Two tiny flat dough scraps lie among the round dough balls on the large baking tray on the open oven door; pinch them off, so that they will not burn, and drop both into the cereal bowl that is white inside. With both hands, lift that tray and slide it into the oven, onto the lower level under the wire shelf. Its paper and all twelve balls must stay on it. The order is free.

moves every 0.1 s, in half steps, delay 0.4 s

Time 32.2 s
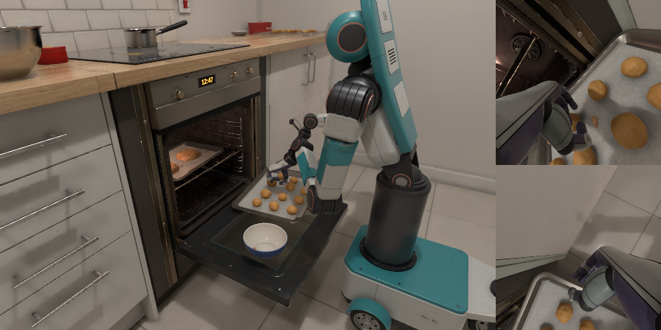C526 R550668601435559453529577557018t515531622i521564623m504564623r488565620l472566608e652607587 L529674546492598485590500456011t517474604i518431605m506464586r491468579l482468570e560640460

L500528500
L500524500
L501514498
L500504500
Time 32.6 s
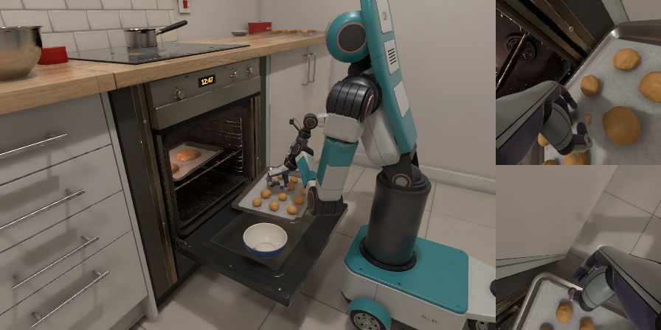C526 R550668601435559453529577557018t515531622i521564623m504564623r488565620l472566608e652607587 L529681546491598485588500452014t517475604i518429605m506464586r491468579l482468570e560640458

Li499499500
hold
Lt500498500i500501500
Lt500495500i500504500
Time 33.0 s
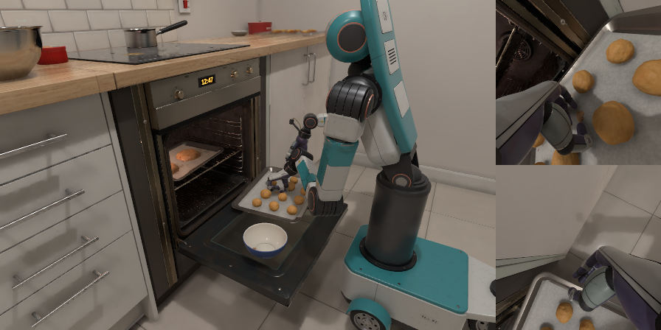C526 R550668601435559453529577557018t515531622i521564623m504564623r488565620l472566608e652607587 L529686546491598485588500452014t517476604i518429605m506464586r491468579l482468570e560640458

hold
Lt500496500i500504500
Li500504500
Li500504500
Lt500498500i500504500
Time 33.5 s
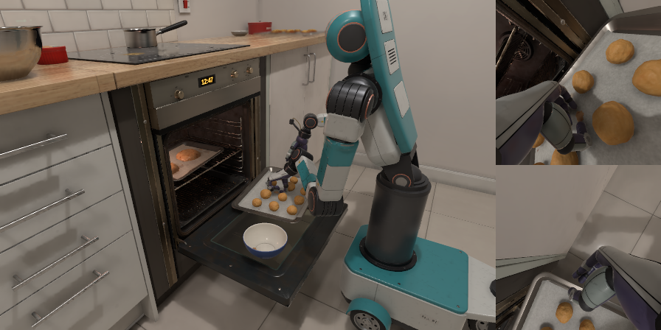C526 R550668601435559453529577557018t515531622i521564623m504564623r488565620l472566608e652607587 L529686546491598485587501452012t517474604i517430605m506464586r491468579l482468570e560640458

Lt500497500i500504500
Lt500497500i500504500
Lt500497500i500504500
Lt500497500i500503500
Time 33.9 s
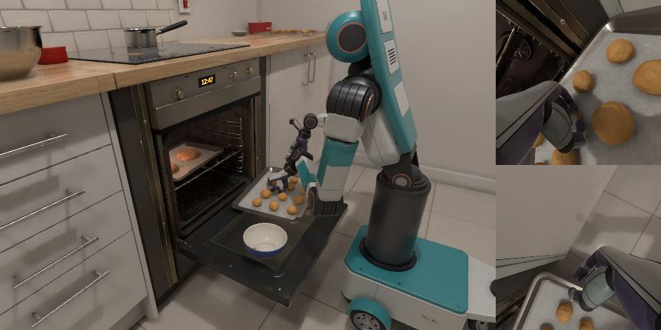C526 R550668601435559453529577557018t515531622i521564623m504564623r488565620l472566608e652607587 L529686546491598485588500452005t517470604i518436604m506464586r491468579l482468570e560640458

Lt500497500
Lt500497500
Lt501498498i501504498r500501499
Lt501492494i502510494m500501496r500501496l501500497
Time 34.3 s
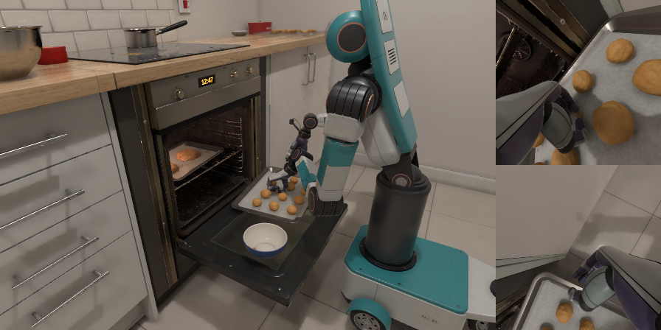C526 R550668601435559453529577557018t515531622i521564623m504564623r488565620l472566608e652607587 L529686546491598485588500452000t517466604i519440604m506464586r491468579l482468570e560640458

Lt501493496i502509495m500502496l501501496
Li501505498m500502496r500501496l502501496
Lt500498501i500502500m500502496r500501496l501501496
Li500501500m500501496r500501496l501501496
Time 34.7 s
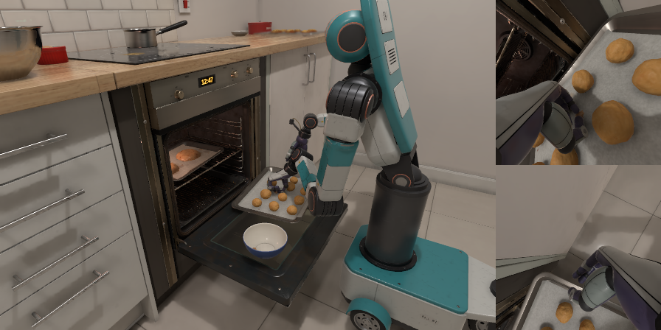C526 R550668601435559453529577557018t515531622i521564623m504564623r488565620l472566608e652607587 L529686546491598485588500452000t518462603i519443603m506464586r491469579l482468570e560640458

Lt500499501m500501496r500501496l501501496
Li500501500m500501496r500501496l500500498
L501494498m500500497r500500496l500499500
L499472497m500500499
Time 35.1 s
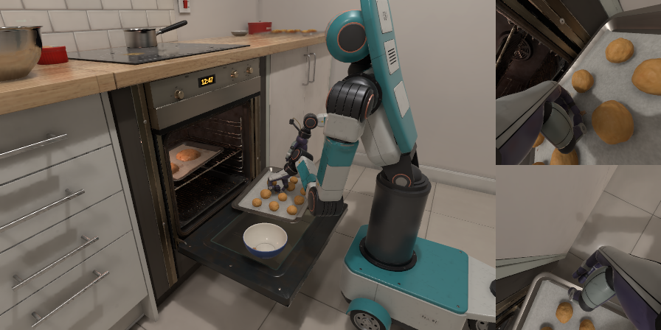C526 R550668601435559453529577557018t515531622i521564623m504564623r488565620l472566608e652607587 L529686546491598485588500452000t518459602i520448601m506466581r491470574l483469564e560640458

L499448494502498501500m500499502r500500499l500499503e495500497
L500428490503496502500t500499500m500499503r500500501e495500497
L499418484502496504500t500500501m500499504r500500502l500500504e498500496
L494420469504494505500i500501499m500499504r500499502l500500504e499502484
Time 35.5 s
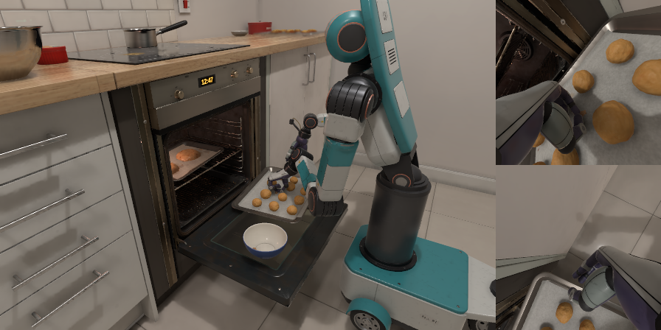C526 R550668601435559453529577557018t515531622i521564623m504564623r488565620l472566608e652607587 L529685545491598485588500452000t518459603i520447602m506467576r492471570l483469561e560640457

L490432452505492506500r500499502l500500504e498504467
L488452426506490509500m500499503l500499503e499504438
L484470407509488511500r500500501l500499503e501502413
L481484397509486511500m500499502r500500501e502498397
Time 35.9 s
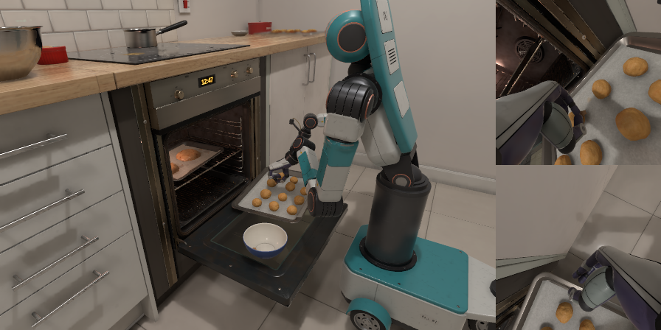C526 R550668601435559453529577557018t515531622i521564623m504564623r488565620l472566608e652607587 L529669543489599487589503454000t518460604i520447602m507466580r492470572l483469564e559640457

L479492393509486511500e503490390
L479494393509486511500e502482387
L480492394509486511500m500500501e502472387
L479492396509486511500e502462387
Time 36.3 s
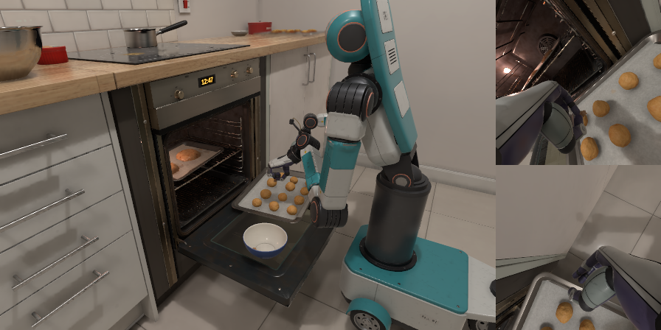C526 R550668601435559453529577557018t515531622i521564623m504564623r488565620l472566608e652607587 L525659525484598492592512462000t518460604i520447602m507465583r492469575l482468567e559641443

L481492397509486511500l500500501e502454387
L482494395509486511500e498444390
L480494394511486512500e496432393
L481496397509486511500e494424399
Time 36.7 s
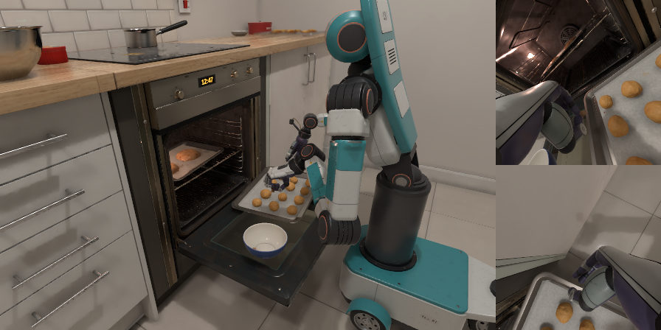C526 R550668601435559453529577557018t515531622i521564623m504564623r488565620l472566608e652607587 L521658502476597498594522473000t518460604i520447602m507465584r492469576l482468568e560637419

L482500403508488510500r499500500e491420411
L484510414508490510500e488424429
L484518424506490509500e487434445
L485524429504490508500e489444459
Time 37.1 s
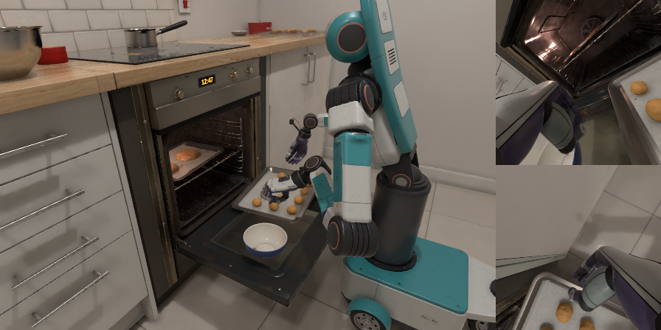C526 R550668601435559453529577557018t515531622i521564623m504564623r488565620l472566608e652607587 L516656479468595503594532485000t518460604i520447602m507465584r492469576l482469568e559624394

L486528435503492507500e491452467
L491528443504494505500e493460475
L491524453504494505500e492470483
L495514472e494484491
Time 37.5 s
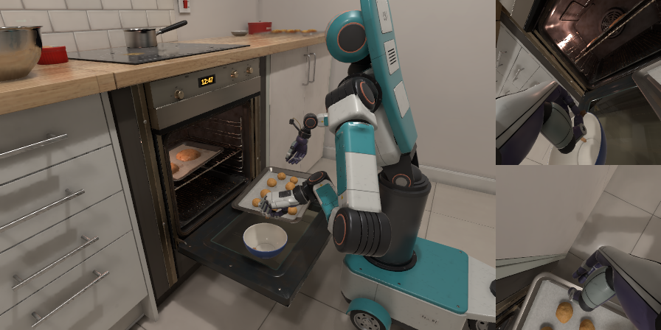C526 R550668601435559453529577557018t515531622i521564623m504564623r488565620l472566608e652607587 L512659461462592505592539494000t518460604i520447602m507465584r491469576l482468569e557607377

Le499496497
hold
hold
Lt500501500i500500501
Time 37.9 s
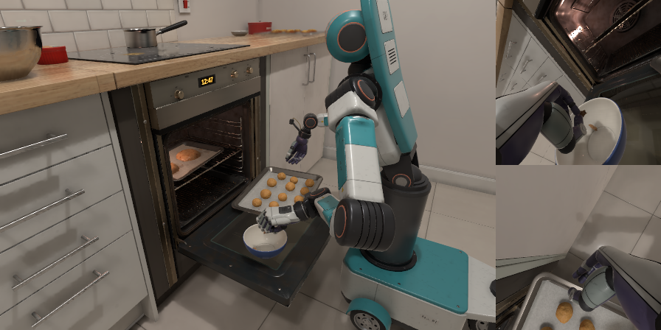C526 R550668601435559453529577557018t515531622i521564623m504564623r488565620l472566608e652607587 L510665449458590506591542499000t518460604i520447602m507465584r491469576l481468569e555598371

Lt500504500i500496501m500499501r500500501l501499501
Lt499509501i498489502m500499502l501499502
Lt500512500i498485502r500500501
Lt500510501
hold
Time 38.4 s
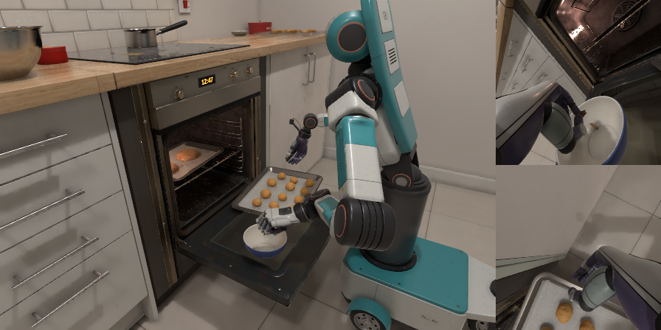C526 R550668601435559453529577557018t515531622i521564623m504564623r488565620l472566608e652607587 L510665449458590506591542499000t518460604i520446603m507465584r491469576l481468569e554598371

Lt500503499
Lt500501499
hold
hold
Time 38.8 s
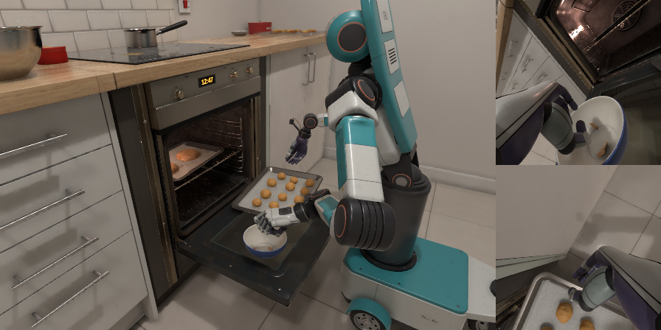C526 R550668601435559453529577557018t515531622i521564623m504564623r488565620l472566608e652607587 L510665449458590506591542499009t517472605i518432605m507464586r491469578l482468570e554598371

L485478490501500498500
L469460478505496496500
L461464468511490491500
L460478463515484486500
L468486466513484487500
L476492474510488490500e455452498
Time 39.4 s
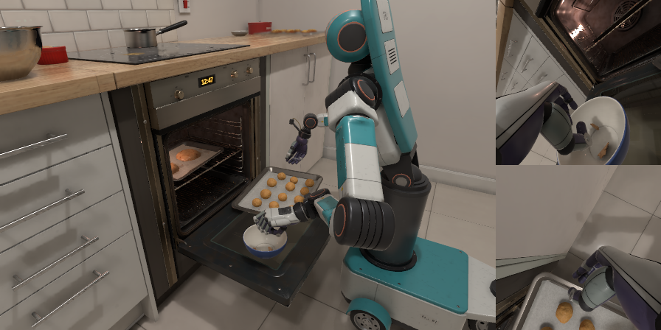C526 R550668601435559453529577557018t515531622i521564623m504564623r488565620l472566608e652607587 L509663448458591506591542499011t518474604i518431605m507464586r491469578l482468570e553596370

L487496487506494495500
hold
hold
hold
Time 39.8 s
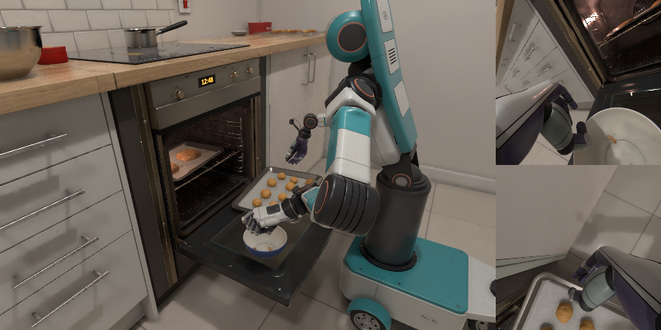C526 R550668601435559453529577557018t515531622i521564623m504564623r488565620l472566608e652607587 L501657441465593512593534512011t517474604i518431605m507464586r491469578l482468570e541582367

hold
Lt500503503i499496505m499498503r500500501
Lt501512512i498485513m498487520r499495515l500499505
Lt500523517i499474514m497461535r497477535l497488523
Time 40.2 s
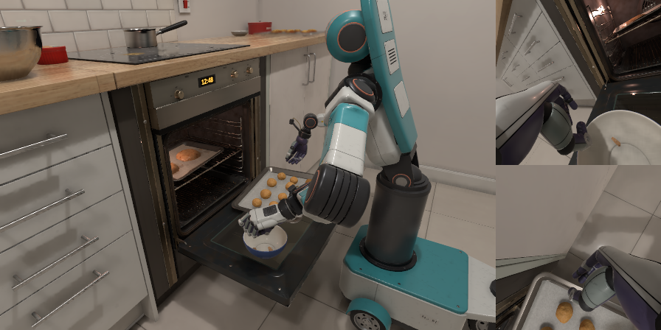C526 R550668601435559453529577557018t515531622i521564623m504564623r488565620l472566608e652607587 L499657440467594513594531515011t517474604i518431605m507464586r491469578l482468570e538578367

Lt498530514i501473508m497440531r496444541l491462534
Lt498524507i505483502m499450517r498440527l489441525
Lt498514501i505491499m501470503r500454507l492444506
Lm501486499r500474497l497467495
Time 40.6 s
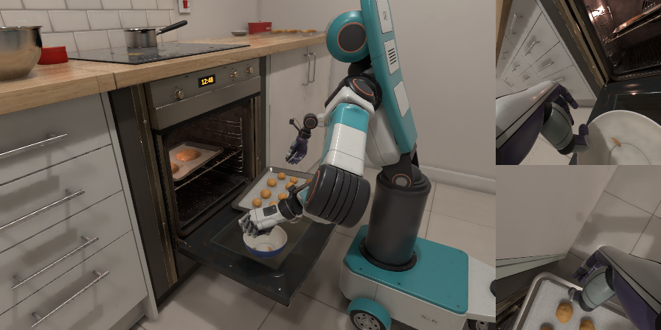C526 R550668601435559453529577557018t515531622i521564623m504564623r488565620l472566608e652607587 L499657440467593513594531515027t518481612i516421615m505457599r491467587l482467573e538578367

Lt499502499l501487494
L500500500501498498500t499499500i500501500m500499499r500496498l501497498
L497500501504496491500t500496501i500502501m500501500
L494500498509492484500t500487502i500506502m500504500r500504500l500502501
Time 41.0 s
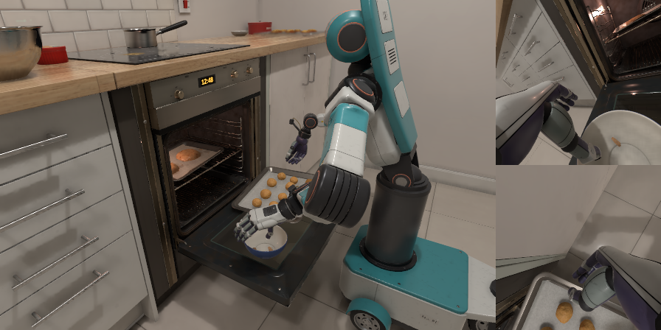C526 R550668601435559453529577557018t515531622i521564623m504564623r488565620l472566608e652607587 L499657440467593513594531515093t516509622i521398620m504400624r488404622l471407603e538578367

L491502496512488479500t500497500i500501500m500502500r500501500l500500501
L489504495515486474500t500499499i500503501m500504500r500504500l500501501
L489504498515484471500i500501500m500501500r500504500e467458506
L491504499515484471500t500491501i500507502m500503500r500506500l500503502e510482492
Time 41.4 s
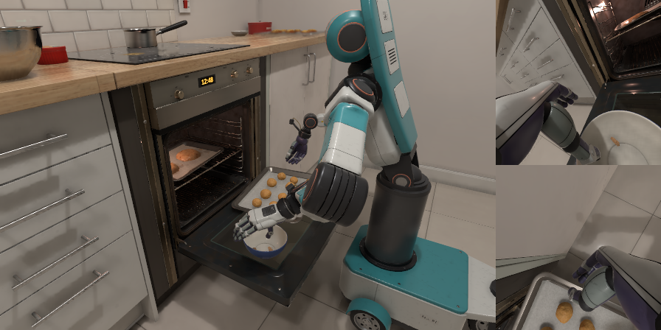C526 R550668601435559453529577557018t515531622i521564623m504564623r488565620l472566608e652607587 L499657440471595515595526518093t515507623i521399620m504397623r488397619l472400599e537577367

L491504496516484472500t500499500i500501500m500501500r500501500l500501500e532494485
L489504495515484474500t500498500i500502501m500504500r500502500l500502501
L489504495515486474500t500499499i500504501m500504500r500504500l500504502
L491504496516486472500m500504500e532506488
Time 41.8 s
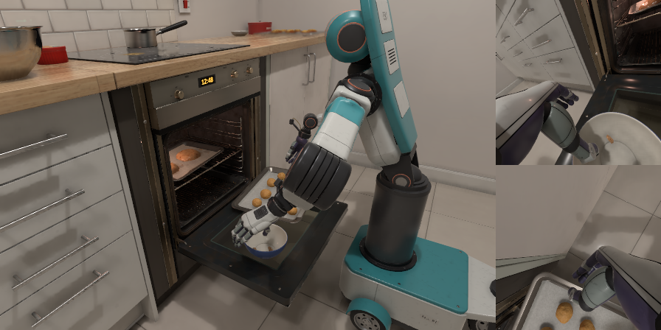C526 R550668601435559453529577557018t515531622i521564623m504564623r488565620l472566608e652607587 L497659439488597523595504531087t515503622i521402621m504400623r488402620l472402600e528568368

L489504495515484471500t500497500i500505501m500504500r500504500l501504502e527512492
L489504498515484474500t500497500i500505501m500504500r500504500l501504502e522512493
L492504497514488480500t500497500i500505501m500505500r500504500l500504502
L494502498509492484500t500497500m500505500r500504500l500504501
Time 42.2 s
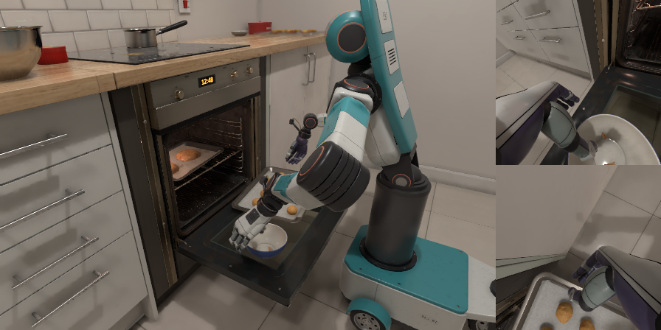C526 R550668601435559453529577557018t515531622i521564623m504564623r488565620l472566608e652607587 L496660439504594535589481540078t515499622i521407622m504405623r488406620l472405602e535567365

L497500498505496489500t500497500m500505500r500503500l500503501
L498500499502498497500t500497500
Lt500497500m500501500
Lt500489499i500505500m500503499r500501500
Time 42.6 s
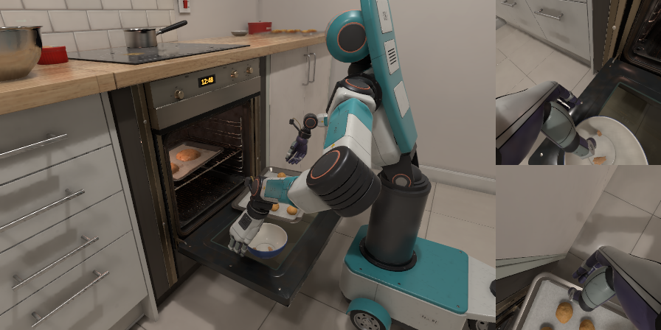C526 R550668601435559453529577557018t515531622i521564623m504564623r488565620l472566608e652607587 L494660439516587546580461546069t515495622i521413623m504410623r488411620l472411604e539569364

L502502501t499500500i500499500m500502500l500499500
L503520499t500499500i500501500m500503500r500503500l500502501
L506538499t500497500r500505500l500505501
L504540501t501480497i500509500m500506499r500505500
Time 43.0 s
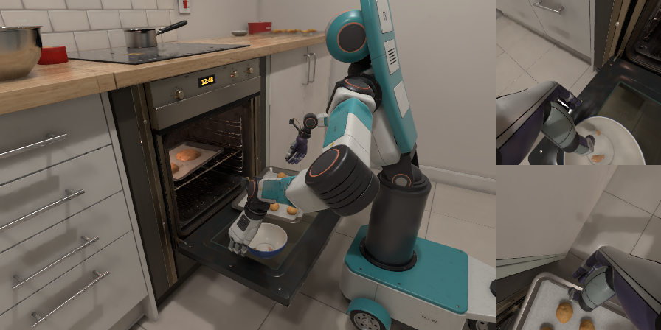C526 R550668601435559453529577557018t515531622i521564623m504564623r488565620l472566608e652607587 L494661439518586547578458547063t515492622i521414623m504413623r488413620l472413605e539568364

L506534502t500499500i500499500m500503500r500501500l500501500
L506532502t500502500i500500499m500505500r500503500l500499500e469500513
L506528502t500506501i500499499r500504500l500500501e471502514
L502516501i500501499
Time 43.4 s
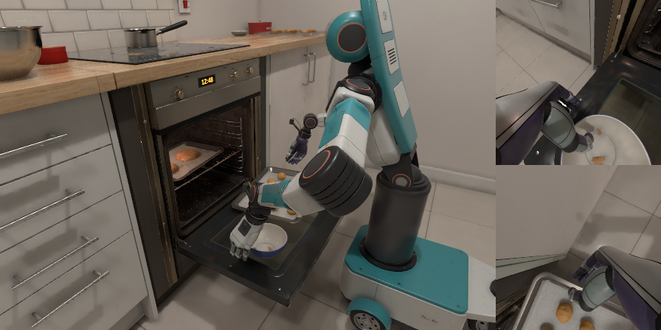C526 R550668601435559453529577557018t515531622i521564623m504564623r488565620l472566608e652607587 L495666439519586547578458547054t515486622i521416623m504417623r488417620l472416606e536569365

Lt500499500i500504500l500503501
Lt500495499i500506500m500502500l500503501
Lt501487497i500509500m500504499
Lt499500500i500502500m500501500r500502500l500502500
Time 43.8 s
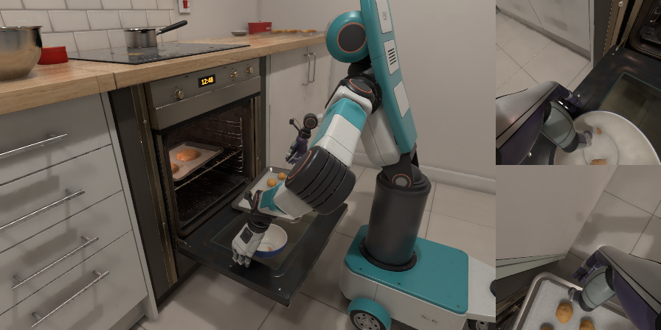C526 R550668601435559453529577557018t515531622i521564623m504564623r488565620l472566608e652607587 L496673439518586547578458547048t515483622i521419623m504422623r488421620l472417606e530570368

Lt500501501i500503500m500503500r500505500l501505501
Lt499501502i500503501m500503501r500505500l500504501
Li500504500m500504500r500505500
Lt500496500i500504500m500504500r500506500l500504500
